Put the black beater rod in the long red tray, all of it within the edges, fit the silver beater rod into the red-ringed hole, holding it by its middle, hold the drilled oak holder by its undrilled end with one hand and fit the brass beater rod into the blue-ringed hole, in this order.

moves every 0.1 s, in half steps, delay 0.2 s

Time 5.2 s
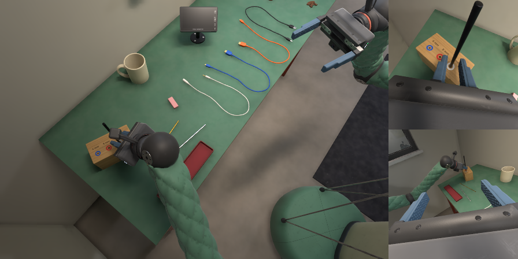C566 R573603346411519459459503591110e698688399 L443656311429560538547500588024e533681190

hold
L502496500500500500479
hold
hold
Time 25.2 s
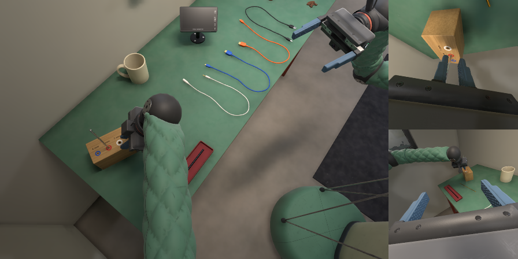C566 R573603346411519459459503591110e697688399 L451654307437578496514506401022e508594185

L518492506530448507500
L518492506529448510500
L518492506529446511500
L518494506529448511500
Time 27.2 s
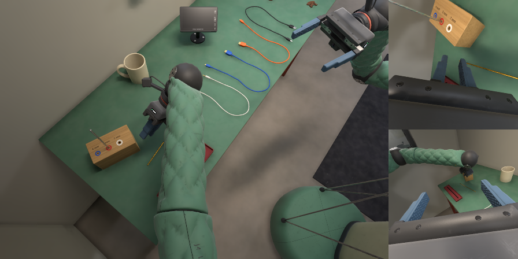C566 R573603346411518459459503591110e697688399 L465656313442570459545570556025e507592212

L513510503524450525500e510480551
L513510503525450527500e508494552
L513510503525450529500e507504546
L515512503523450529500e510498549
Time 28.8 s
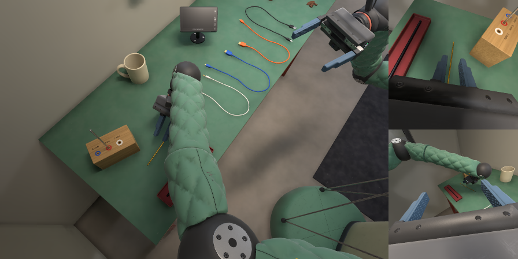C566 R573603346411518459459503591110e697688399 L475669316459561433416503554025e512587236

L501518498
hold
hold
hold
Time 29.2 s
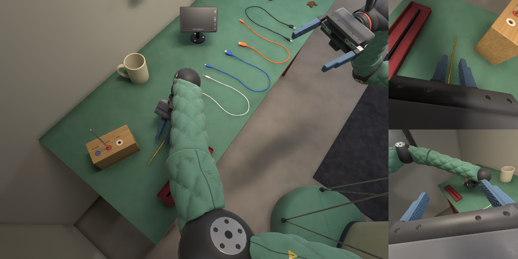C566 R573603346411518459459503591110e697688399 L475678316459561432415500552025e512591238

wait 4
L499498496
hold
hold
hold
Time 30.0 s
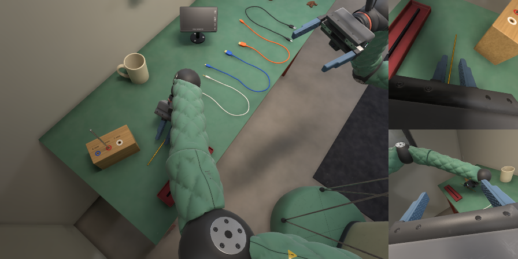C566 R573603346411518459459503591110e697688399 L475678316459561432415500552025e512591238

L501498498500498500497
L501500498
L501504498
L501508498
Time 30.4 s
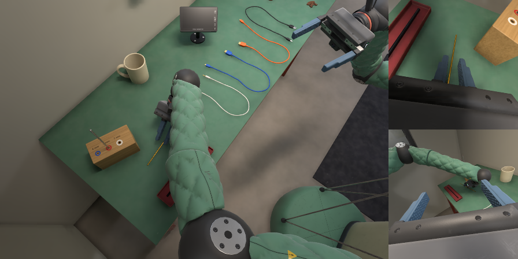C566 R573603346411518459459503591110e697688399 L474678316459561432414500552022e512591238

L501510496502502500497
L501510496
L501508496
L501510496
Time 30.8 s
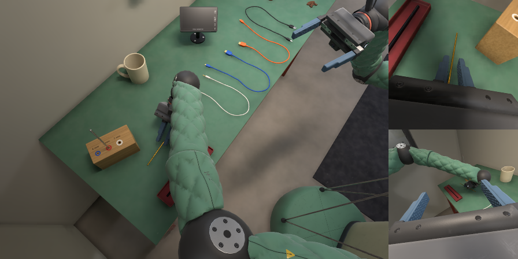C566 R573603346411518459459503591110e697689399 L474680316459561433415500552019e512592238

L499510496
L500508498
L502506500
L501496498
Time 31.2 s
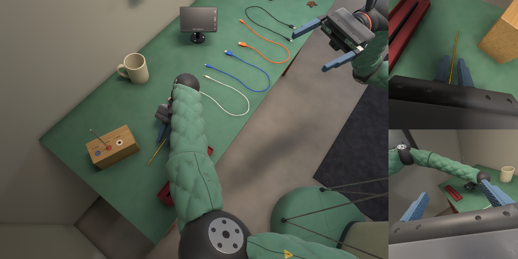C566 R573603346411518459459503591110e697688399 L474682315459561433415500552018e512594238

hold
hold
hold
hold
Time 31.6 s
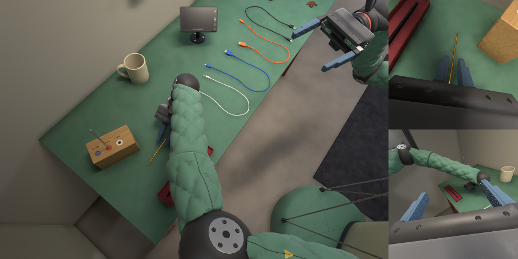C566 R573604346411518459459503591110e697689399 L474682315459561433415500552019e512594238

hold
L502498500500500500481
hold
hold
hold
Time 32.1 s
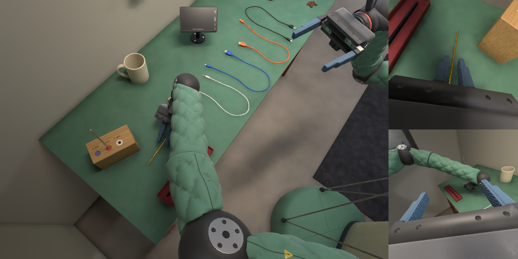C566 R573603346411518459459503591110e697688399 L474682315459561433415500552019e512594238

hold
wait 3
R493500496 L501488498
R482504494501500498500 L501474498500500502500
R465510490503500495500 L501452498505500505500
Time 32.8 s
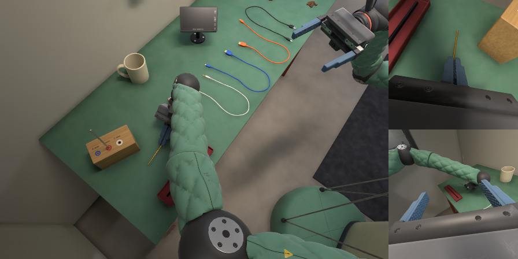C566 R573603346411518459459503591110e697688399 L474682315459561433415500552003e512594238

R447516486504498493500 L501434498510502508500
R426524483507498488500 L504418499522508515500
R413530480509498486500 L506414499534512521500
R404532478509498486500 L503414497543514525500
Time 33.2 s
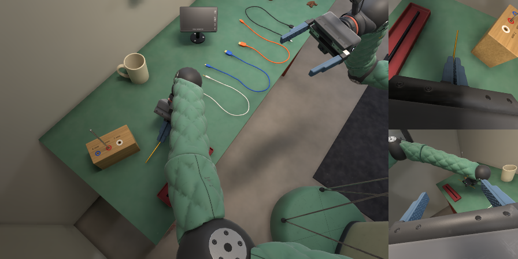C566 R564607344412523458458503591110e691688399 L474672315455563436416494553003e511589234

R395536476509498486500 L499414496547514524500e493460417
R396536478509500486500 L494426491549512517500e494472413
R398536479509500486500 L487432487550508511500
R398534479509498486500 L477440481550506504500
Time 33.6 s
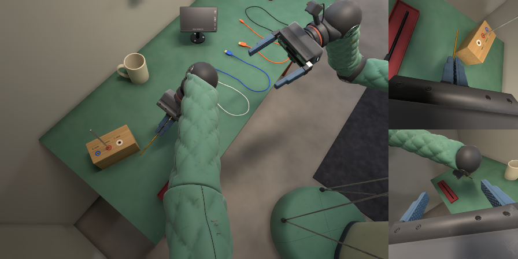C566 R544614340416535459457501590110e675683397 L475655315439569462425464555003e510578218

R398536479508498484500 L470444476551506500500
R399534481508498484500 L462452470552504494500
R399534481509498486500e414470467 L456458463553500487500
R401534482509498486500 L449468459551498480500e510532395
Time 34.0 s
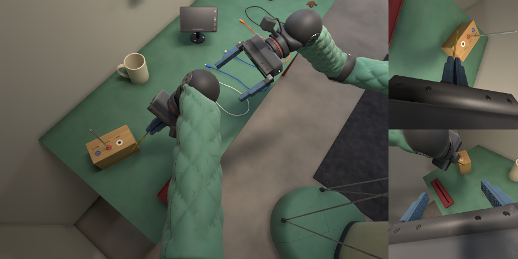C566 R522622336421546460456501590110e659677393 L469644311436576491428444541003e509576195

R399536483509500486500 L440474455549498474500e512538405
R399534483509500486500 L433480450547496466500e514540412
R399534481509498486500 L430486447545496463500e515540424
R401532482509498486500 L430484447542496461500
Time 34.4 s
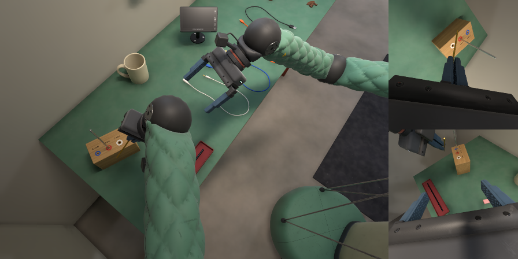C566 R504629332426555462454500589110e642670387 L460639304446583515420444522003e511582171

R401532482509498486500 L429482445540496460500
R403532482507498486500 L429482445539494456500
R405534481507498486500 L432482446537494456500
R414540484507500488500 L439484451531496460500
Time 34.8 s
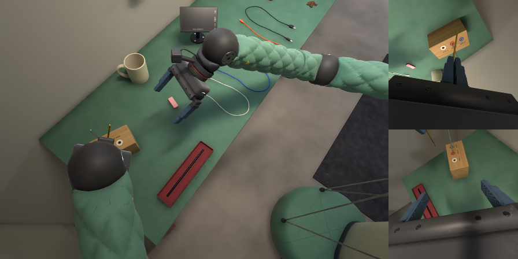C566 R480638327434567465452500588110e626660379 L443636291472586542406467504003e515589155

R424546483506500490500 L449484459525498465500
R439554484505500495500 L466486471516498474500
R453556482501500498500e458496438 L481488482510498483500
R468556485 L494492493
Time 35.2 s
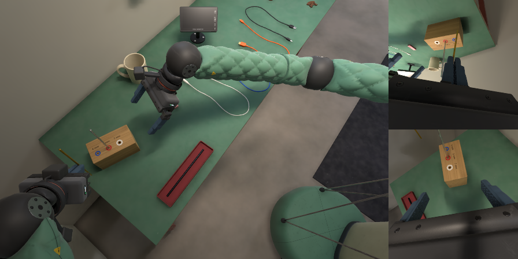C566 R462648323441574467451500587110e612651368 L430633281494580559400494497003e516595151

R476550487500500500500
R486534491 L504496501
R493520496
R498508499
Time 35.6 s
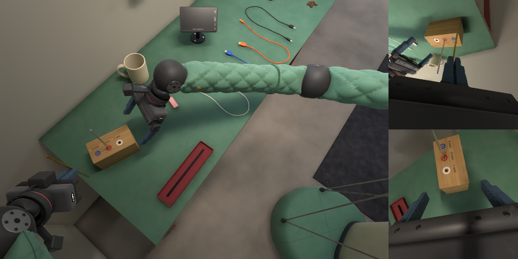C566 R454659320442575467451500587110e608652360 L428633280497579562400499496003e516596152

hold
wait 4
R506494501 L504496501
R508492500 L505496503
hold
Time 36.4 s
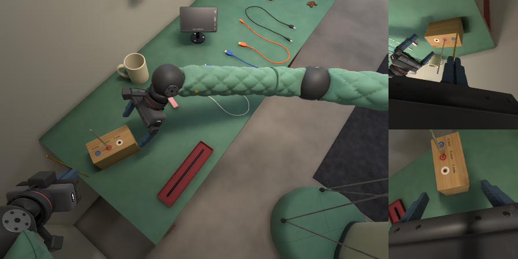C566 R453661320442574467451500587110e607652358 L428633280497579562400499496003e516596152

L504494501
hold
hold
R500498500 L504496507
R498502499 L503498520
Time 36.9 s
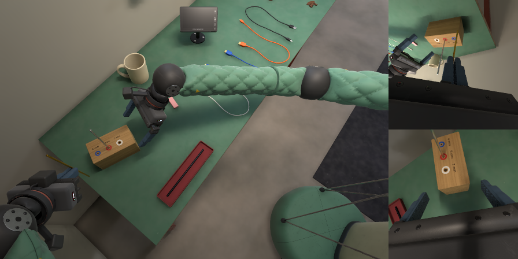C566 R454661320442574467451500587110e607652359 L429633280497579562400499496003e516596152

R490510494 L501502541
R484520492500500502493 L500506562
R478526487 L501510572e477502575
R478530487500500500489 L501512574
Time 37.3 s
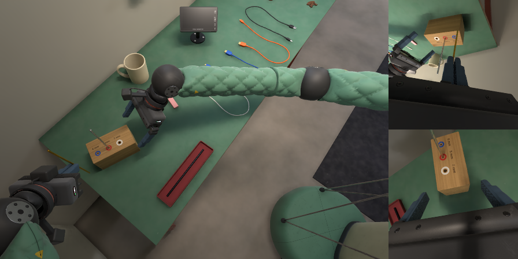C566 R453662319442574467451500587110e607652358 L428633284497579562400500496003e515596155

R478528487 L501512557
R478522487 L501516537
R485518487 L504518516
R492510492 L503512505
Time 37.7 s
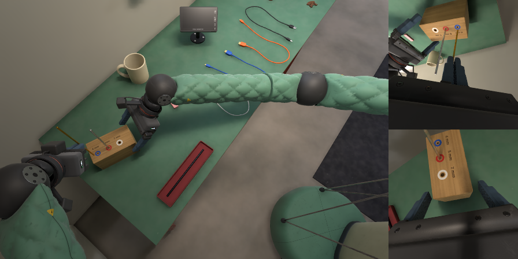C566 R447669317442574467451500587099e603653352 L428636298497579561400500496003e511596166

R497502495 L504504501
R500500500500502502497
R502496501500502502497
R504496501500500500500
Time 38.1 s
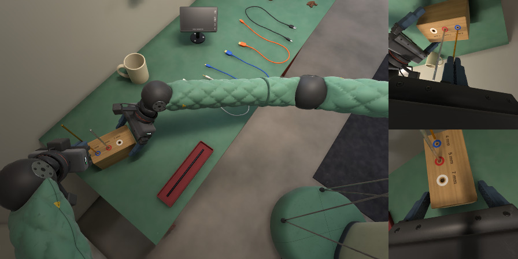C566 R445673315442574467451500587099e602652349 L427640300497579562400499496003e511597168

R504496501500500500470
L502496501
hold
hold
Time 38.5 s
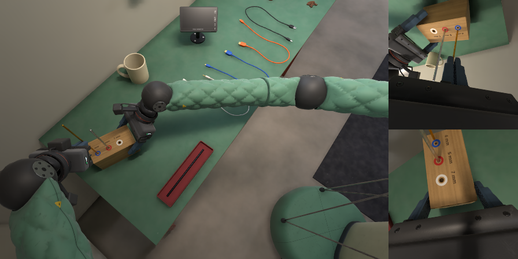C566 R445673315441574468451500587075e602652349 L428640300497579562400499496003e511597168

hold
L504496499
L504498499
L506502499
L506506499
L504508499
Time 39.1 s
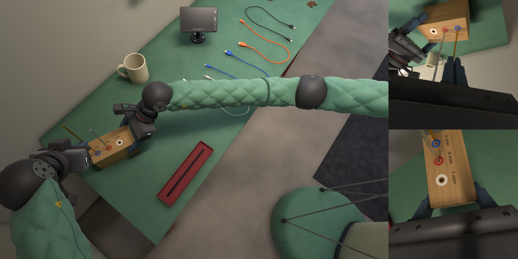C566 R445673315441574468451500587075e602652349 L428641300497579562400499496003e511597168

R502496500 L504508499
R502496500500500500500 L504508501
L502508501
L502508501
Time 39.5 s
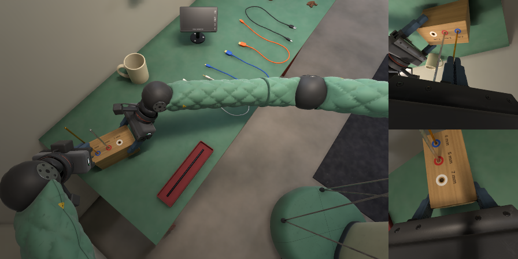C566 R445673315441574468451500587075e602652349 L428643300497579562400499496003e511598167

L502508500
L504508499
L504506499
L504506501
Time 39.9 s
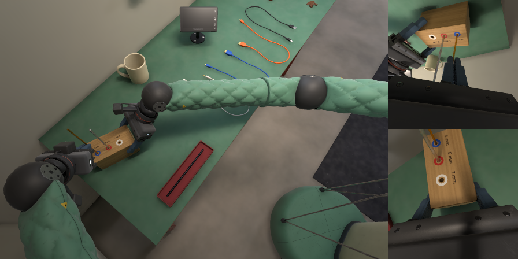C566 R445673315441574468451500587075e602652349 L428646300497579562400499496003e511599168

L502508501
L502508501
L504508499
L504508499
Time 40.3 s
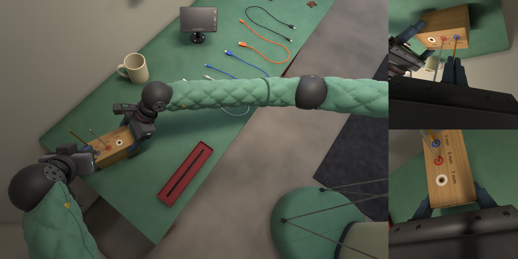C566 R444673315441574468451500587075e602652349 L428648300497579562400499496003e511600168

L504508499
L504508501
L504510501
L504510501
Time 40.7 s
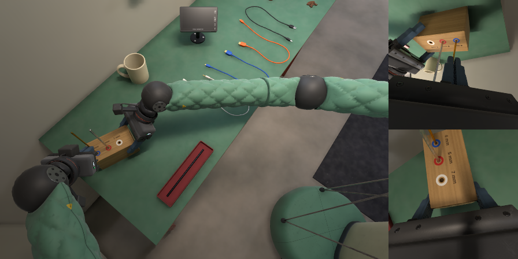C566 R444673315441574468451500587075e602652349 L428650300497579562400499496003e511601168

L504508499
L504508499
L504508499
L504510501
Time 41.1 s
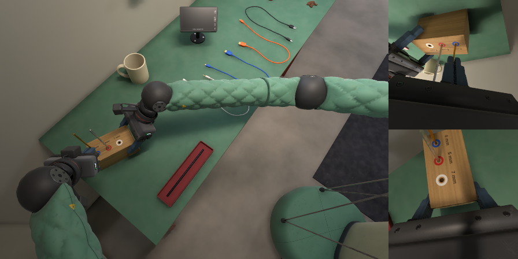C566 R445673315442574467451500587075e602652349 L428653300497579562400499496003e511602168

L504510501
L504508501
L504508499
L504508499
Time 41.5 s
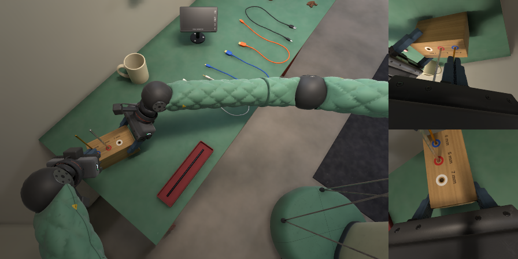C566 R445673315442574467451500587075e602652349 L428656300497579562400499496003e511603168

L504506499
L504504501
R504496499500500500500 L504496499
hold
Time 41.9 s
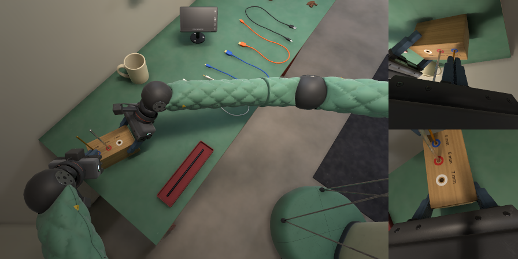C566 R445673315442574467451500587075e602652349 L428657300497578562400499496003e511604168

hold
R504496501
hold
L502496501
L502496501500500500519
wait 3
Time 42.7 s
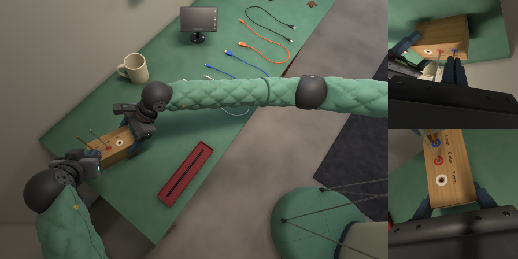C566 R445673315442574467451500587075e602652349 L428657300497578562400500496003e511604168

hold
hold
L503494495
L505492485
R504496499500500500535 L504486466
